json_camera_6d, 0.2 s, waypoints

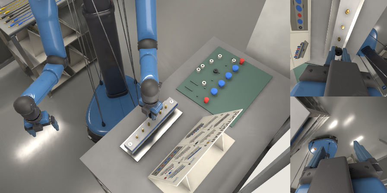R -457 155 1197, 4 54 84, -96 25 -12, 94. L 28 86 1203, 5 53 84, -80 -48 35, 24. Base. Camera 1207, -4 -54 -84
{"right": {"position": [-0.457, 0.155, 1.197], "rotation": [0.273, 0.803, -0.530, -0.961, 0.251, -0.115], "gripper": 0.094}, "left": {"position": [0.028, 0.086, 1.203], "rotation": [-0.595, 0.693, -0.406, -0.802, -0.484, 0.349], "gripper": 0.024}, "base": [0.000, 0.000, 0.000]}

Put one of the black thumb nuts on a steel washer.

{"right": {"position": [-0.457, 0.155, 1.197], "rotation": [0.273, 0.803, -0.530, -0.961, 0.252, -0.115], "gripper": 0.094}, "left": {"position": [-0.037, 0.154, 1.163], "rotation": [-0.594, 0.691, -0.412, -0.804, -0.484, 0.346], "gripper": 0.020}, "base": [0.000, 0.000, 0.000]}
